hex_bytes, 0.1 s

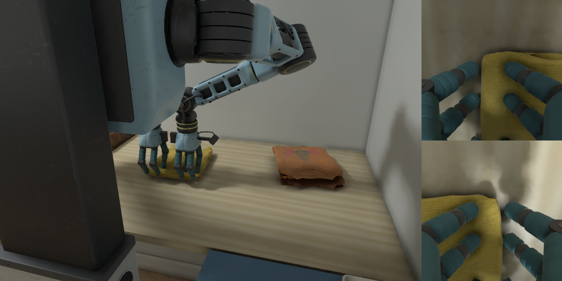R -72 436 821, 0 100 -1, -27 -1 -96, 24, tips 18 -20 131, 19 20 131, -19 20 131, -19 -20 131. L -182 436 853, 0 100 0, 27 0 96, 24, tips 19 20 131, 19 -20 131, -19 -20 131, -19 21 131. Base. Camera 465, -1 38 93, 100 2 0

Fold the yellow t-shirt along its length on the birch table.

800800800800800800C88800800800800800800800800800800800800800800800800800800C95800800800800800800800800800800800800800800800
